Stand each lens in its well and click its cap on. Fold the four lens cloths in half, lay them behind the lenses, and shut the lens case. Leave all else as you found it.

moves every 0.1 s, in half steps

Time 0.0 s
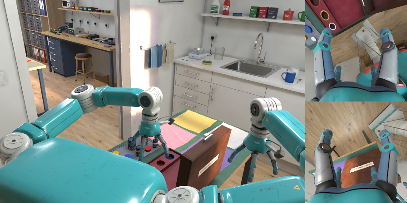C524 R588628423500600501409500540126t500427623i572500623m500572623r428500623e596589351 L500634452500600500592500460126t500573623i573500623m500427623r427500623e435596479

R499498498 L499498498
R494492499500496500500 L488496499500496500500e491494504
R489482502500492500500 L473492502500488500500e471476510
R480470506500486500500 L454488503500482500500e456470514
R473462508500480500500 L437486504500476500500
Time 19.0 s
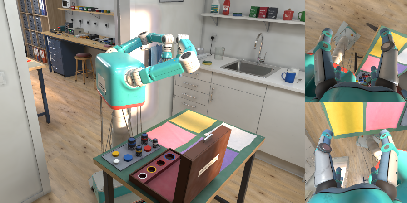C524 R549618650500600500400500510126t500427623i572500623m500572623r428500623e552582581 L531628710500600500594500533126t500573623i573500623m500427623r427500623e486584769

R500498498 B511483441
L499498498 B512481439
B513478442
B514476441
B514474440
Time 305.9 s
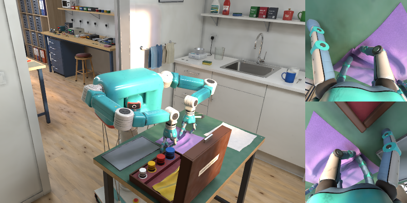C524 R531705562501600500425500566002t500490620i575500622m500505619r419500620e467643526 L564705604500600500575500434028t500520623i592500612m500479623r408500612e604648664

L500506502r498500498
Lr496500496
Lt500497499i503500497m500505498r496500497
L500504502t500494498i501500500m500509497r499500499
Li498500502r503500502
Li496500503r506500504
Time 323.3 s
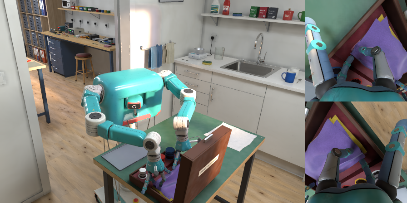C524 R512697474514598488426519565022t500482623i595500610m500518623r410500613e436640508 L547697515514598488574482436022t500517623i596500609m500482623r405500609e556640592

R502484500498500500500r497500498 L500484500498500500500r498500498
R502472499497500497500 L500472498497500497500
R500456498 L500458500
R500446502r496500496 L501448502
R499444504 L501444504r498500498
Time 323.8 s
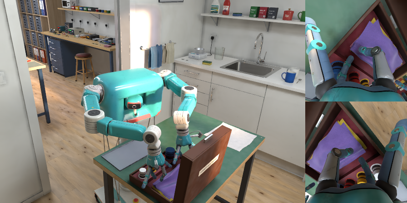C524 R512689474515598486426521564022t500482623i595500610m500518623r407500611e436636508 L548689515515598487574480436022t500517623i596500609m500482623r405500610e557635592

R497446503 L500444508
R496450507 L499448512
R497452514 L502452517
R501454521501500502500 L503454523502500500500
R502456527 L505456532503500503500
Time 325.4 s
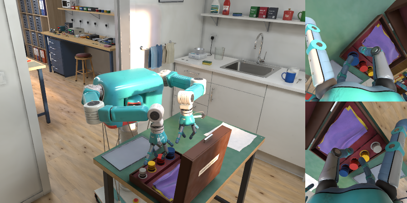C524 R513668487511599490425515565023t500482623i595500610m500518623r404500608e437625508 L551668530511599490575485435021t500517623i596500609m500483623r405500610e572624601

R492496535501500502500t500486500m500514500 L533498553501500502500t500495500m500505500
R490496541503500505500t500489500 L538500565503500505500t500495500m500506500
R489498545503500505500 L543502570503500505500t500495500m500506500r498500498
R489498545503500503500 L544504568503500503500t500495500m500506500
R490500543503500503500 L542504567503500503500t500495500m500506499
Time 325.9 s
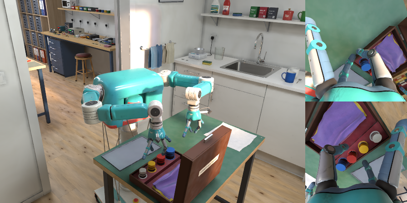C524 R511668498508599492425511565051t500468623i595500610m500532623r404500608e434625508 L562669546509599492575488435005t500509623i596500609m500490624r406500611e587626615

R490500541503500503500 L540504565503500505500t500495500m500506499
R490500541503500503500 L542506565503500505500
R490498541503500503500 L542508565503500503500t500496498m500506497r498500498
R490498541503500505500 L540508565503500503500t500492495i497500502m500512493r501500501
R493500539 L541510563503500503500t500494496i493500505m500509495r505500504
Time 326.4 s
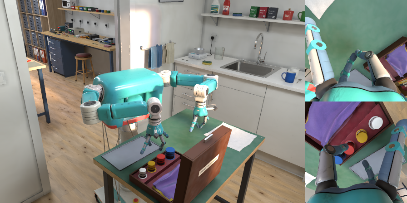C524 R508669509505600495425507566051t500467623i595500610m500532623r404500608e433625508 L574671564505600495575493435000t500505623i595500609m500495623r407500611e598628633

R495502540503500503500 L541514563503500503500t500497498i495500504m500506497r504500503
R493502537503500503500 L539520563503500503500i495500504r502500502
R493500537503500503500 L539524561503500503500i496500503
R493500537503500503500 L539528561503500503500i496500503m500505497r501500501
R493502537 L539532561503500503500r501500500
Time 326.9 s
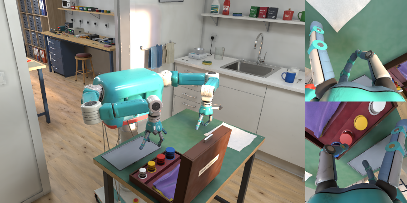C524 R507670518503600497425504566051t500467623i595500610m500532623r404500608e434625508 L584677579503600497576496435000t500505623i588500615m500495623r410500614e604630651

R494502535501500502500 L539536561t500497498r500500499
R494502534503500503500 L540540559501500502500
R494502534503500503500 L536540556501500502500
R496502526501500502500 L527532543501500502500
R498500518 L519520531
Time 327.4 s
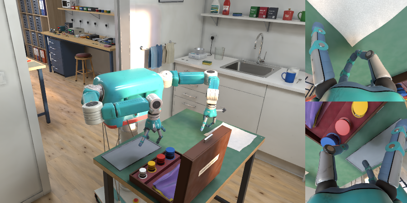C524 R506671527500600500425500566051t500467623i595500610m500532623r404500608e435626508 L594689596500600500576500435000t500505623i586500616m500495623r414500616e605632667

R498498510 L509508514m500504498
hold
L498498501
Lt500498498
hold
hold
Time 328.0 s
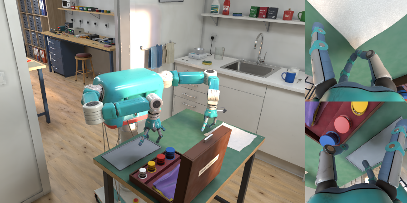C524 R505672528500600500425500566051t500467623i595500610m500532623r404500608e436626508 L596690598500600500576500435000t500506622i586500616m500495623r414500616e605632669

L500506502
L498518501
L498530501t500497499
L496536501
L495540503
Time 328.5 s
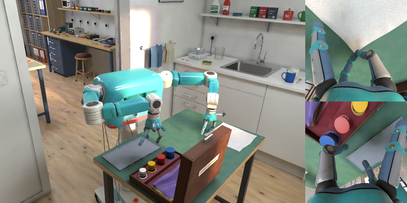C524 R505672528500600500425500566051t500467623i595500610m500532623r404500608e436626508 L595698598500600500576500435000t500506623i586500616m500496623r414500616e605635669

L497538503500500500500
L497530503
L498520501
L498508501
hold
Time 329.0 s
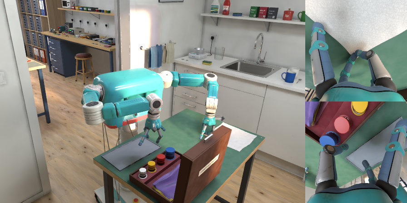C524 R505672528500600500425500566051t500467623i595500610m500532623r404500608e436626508 L595704598500600500576500435000t500506623i586500616m500496623r414500616e605639669

Lt500496498m500506497
Lt500492495i498500501m500511493r497500498
L500498502i496500502r499500499
Lt500492496i495500503r501500500
L500500502i494500503m500511494r502500501
L500502502i494500503r505500503
L500504502t500492496r506500503
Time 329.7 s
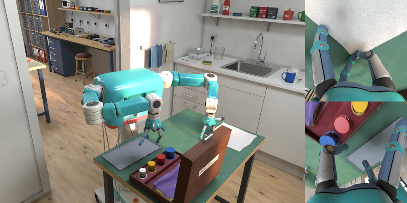C524 R505672528500600500425500566051t500467623i595500610m500532623r404500608e436626508 L595705598500600500576500435000t500505622i580500620m500496622r415500617e605639669

Li496500502r506500503
L498504501r505500503
Lr505500502
hold
hold
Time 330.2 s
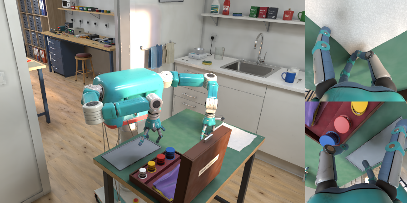C524 R505672528500600500425500566051t500467623i595500610m500532623r404500608e436626508 L595705598500600500576500435000t500504623i576500622m500496622r424500621e605639669

L496504501
L489502502
L482502500
L475502500
L467502500
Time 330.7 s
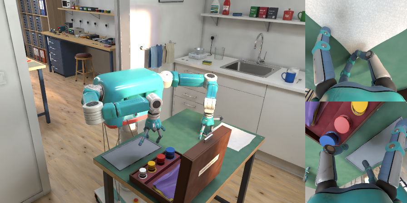C524 R505672528500600500425500566051t500467623i595500610m500532623r404500608e436626508 L592705598500600500576499435000t500505623i576500622m500496623r425500622e605639668

L461502499
L457502498
L455502500
L453502499
L449502498
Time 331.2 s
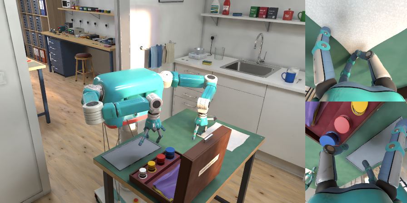C524 R505672528500600500425500566051t500467623i595500610m500532623r404500608e436626508 L581705597501600500576499435000t500505623i576500622m500496623r425500622e605641665

L447502498
L449502500
L449502500
L449502498
L449500498
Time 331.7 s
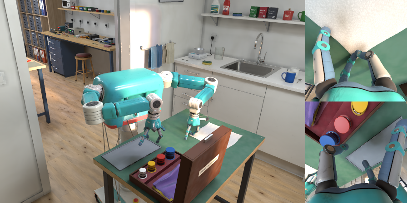C524 R505672528500600500425500566051t500467623i595500610m500532623r404500608e436626508 L569705596500600500576499435000t500505623i576500622m500496623r425500622e604643659

L449502500
L449502498
L449502498
L449502498
L447502500
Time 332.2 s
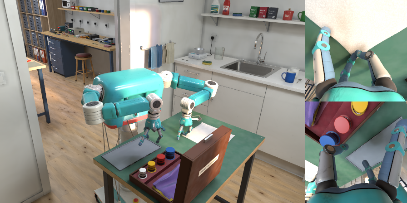C524 R505672528500600500425500566051t500467623i595500610m500532623r404500608e436626508 L557705595500600500576499435000t500505623i576500622m500496623r425500622e603647651

L449502500
L449502500
L449502498
L449500498
L449500500
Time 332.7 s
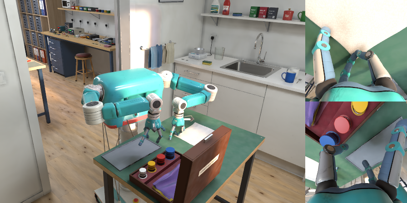C524 R505672528500600500425500566051t500467623i595500610m500532623r404500608e436626508 L544705594500600500576500435000t500505623i576500622m500496623r425500622e600651641

L449500500
L449500498
L449502498
L451500499
L451500501
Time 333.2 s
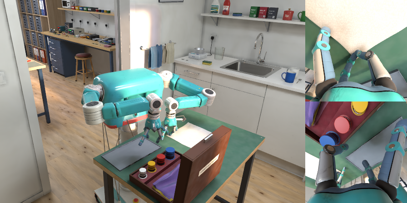C524 R505672528500600500425500566051t500467623i595500610m500532623r404500608e436626508 L533705594500600500576500435000t500505623i576500622m500496623r425500622e595654631

L455500500
L457500500
L463500499
L469502501
L475502500
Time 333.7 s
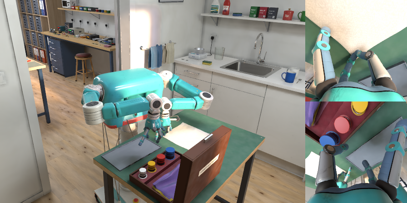C524 R505671528500600500425500566051t500467623i595500610m500532623r404500608e436626508 L523705593500600500576500435000t500505623i576500622m500496623r425500622e589657622

L479500501
L485500501
hold
hold
R503498507 L496484501
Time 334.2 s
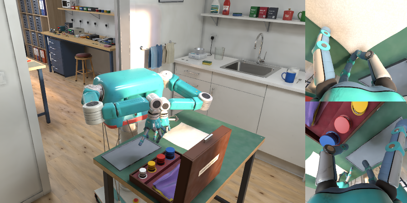C524 R505672528500600500425500566051t500467623i595500610m500532623r404500608e436626508 L521705593500600500576500435000t500505623i576500622m500496623r425500622e587657620

R505500512 L498468501
R510504519 L503458503i499500500m500512493
R513506524 L507458504500502500500
R510502519 L505472503
hold
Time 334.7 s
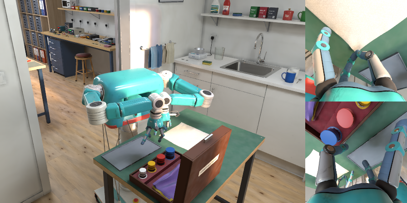C524 R508673533500600500425500566051t500467623i595500610m500532623r404500608e439626509 L522696593500600500575500434000t500505623i575500622m500496623r425500621e589652620

hold
hold
R510502517 L519484508t500495497i502500499m500508495r498500499
R521506532 L539470516t500509500i509500496m500493499r490500495
R528508539 L559468520t500526502i516500491m500476501r487500493
R529508542 L566472524t500528501i515500491m500473501r483500489
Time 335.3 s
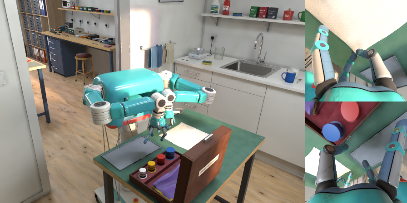C524 R512674538500600500425500566051t500467623i595500610m500532623r404500608e444627511 L530692596500600500575500434009t500513623i582500618m500491622r417500618e594648627

R529508542 L570476527t500520499i511500492m500475501r487500491
R531508544 L572482527t500508498i509500493m500486500
R533510545 L568488526t500502499r496500496
R533510545 L564490525m500498500
R533512545 L560494524r499500499
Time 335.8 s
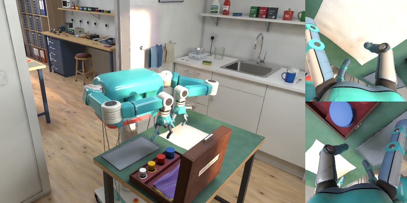C524 R520677549500600500425500566051t500467623i595500610m500532623r404500608e456629517 L547688602500600500575500434052t500533623i596500609m500467623r405500609e603642650

R532514547 L556498525
R534514549 L554498525
R534514549 L552498525
R536516550 L552498525
R536518550 L553498527
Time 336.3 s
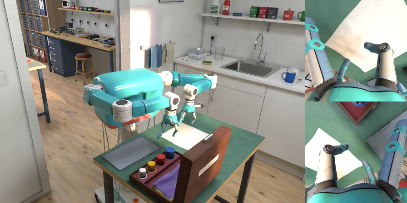C524 R529682561500600500425500566051t500467623i595500610m500532623r404500608e468631526 L562688609500600500575500434052t500533623i596500608m500467623r403500608e605638669

R537518552 L551498527
R537518552 L547496526
R529514542 L538496521
R520510529 L527498517
R509504514 L513498507
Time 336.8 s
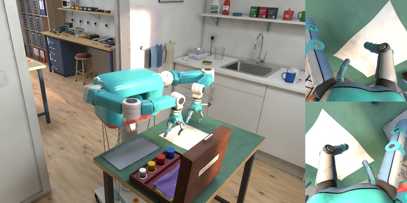C524 R539687574500600500425500566051t500467623i595500610m500532623r404500608e477633536 L575688615500600500575500434052t500533623i596500608m500467623r404500608e603632682

L503498503
hold
hold
hold
R500506502 L498506501e500500498
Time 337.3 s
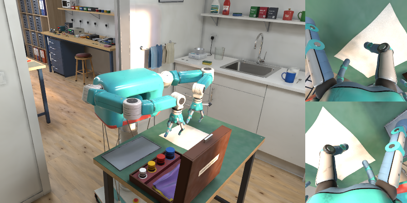C524 R539688575500600500425500566051t500467623i595500610m500532623r404500608e477633536 L576688616500600500575500434052t500533623i596500608m500467623r404500608e603632683

R500516502 L498516500e501504496
R500526502 L500526500e502508499
R500534502 L500534500e500516498
R500534502 L500536500
R500536502 L498536500
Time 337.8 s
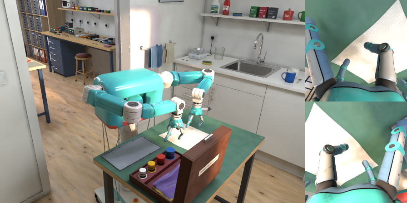C524 R539696575500600500425500566051t500467623i595500610m500532623r404500608e478638537 L576696615500600500575500434052t500533623i596500608m500467623r404500608e603635682

R502534500 L500534500
R500534502 L500534500
R500526502 L500526500
R500516502 L498518500
R500508502
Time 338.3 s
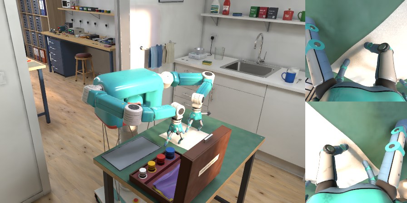C524 R540704575500600500425500566051t500467623i595500610m500532623r404500608e478642538 L576704615500600500575500434052t500533623i596500608m500467623r404500608e603640681

L500500502
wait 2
Rm500501500 L500498500
R498500500 L500500500
R498502500 L500504500
R500504500 L500506502
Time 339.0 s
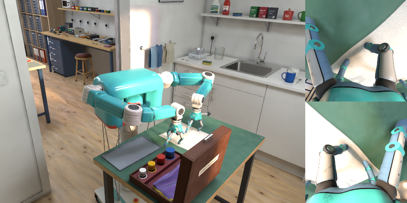C524 R540704575500600500425500566051t500467623i595500610m500532623r404500608e478643537 L576705615500600500575500434052t500533623i596500608m500467623r404500608e603640681

L498506501
R498504500
Lm500501500
R498506500 Lt500496499i498500502m500506499r502500502
Lt500493499i495500504m500510498r505500504
hold
R500504500 Li495500504r505500504
